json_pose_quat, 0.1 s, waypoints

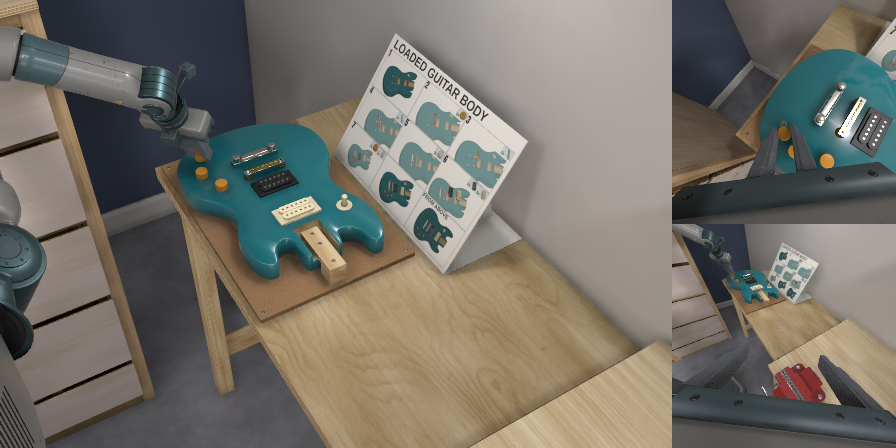R 551 -69 368, 14 73 -67, 98 -21 -3, 128. L 249 822 93, 15 44 -89, 95 -33 0, 23. Base. Camera 491 -440 1101, 2 72 -70, 100 -4 -1
{"right": {"position": [0.551, -0.069, 0.368], "rotation": [0.265, -0.713, -0.571, -0.308], "gripper": 0.128}, "left": {"position": [0.249, 0.822, 0.093], "rotation": [0.137, -0.791, -0.564, -0.194], "gripper": 0.023}, "base": [0.000, 0.000, 0.000]}

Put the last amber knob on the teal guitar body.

{"right": {"rotation": [0.265, -0.713, -0.571, -0.309]}, "left": {"position": [0.256, 0.841, 0.088], "rotation": [0.137, -0.795, -0.558, -0.192], "gripper": 0.013}, "base": [-0.001, 0.000, 0.000]}
